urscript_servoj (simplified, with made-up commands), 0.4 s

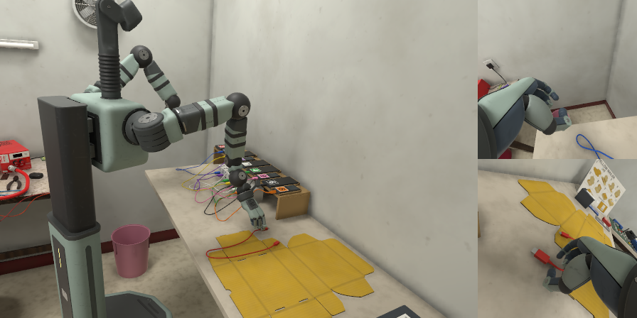R joints 112 20 5 111 49 8 98, 386 -424 16, 19 -6 -98, -31 -95 0, 14, tips 14 21 91, 14 58 92, 5 36 62, -8 34 55. L joints 137 -1 22 114 57 -2 101, 525 256 204, 50 0 -87, 0 -100 0, 11, tips 15 -23 90, 15 -56 92, 5 -37 62, -9 -34 55. Torso joints 752. Base. Camera -462 -1015 647, 72 61 -33, 66 -75 8
right: servoj([1.9547, 0.3473, 0.0859, 1.9357, 0.8603, 0.1434, 1.7045])
right: rq_move(210)
right: set_thumb([0.014, 0.021, 0.091])
right: set_index([0.014, 0.058, 0.092])
right: set_middle([0.005, 0.036, 0.062])
right: set_ring([-0.008, 0.034, 0.055])
left: servoj([2.3998, -0.0230, 0.3789, 1.9845, 0.9876, -0.0380, 1.7562])
left: rq_move(220)
left: set_thumb([0.015, -0.023, 0.090])
left: set_index([0.015, -0.056, 0.092])
left: set_middle([0.005, -0.037, 0.062])
left: set_ring([-0.009, -0.034, 0.055])
set_torso([0.752])
set_base([0.000, 0.000, 0.0000])

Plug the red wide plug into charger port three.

right: servoj([1.9082, 0.3567, 0.0647, 1.8738, 0.8160, 0.1805, 1.6291])
right: set_thumb([0.014, 0.020, 0.091])
right: set_middle([0.005, 0.037, 0.062])
left: rq_move(219)
left: set_middle([0.005, -0.037, 0.063])
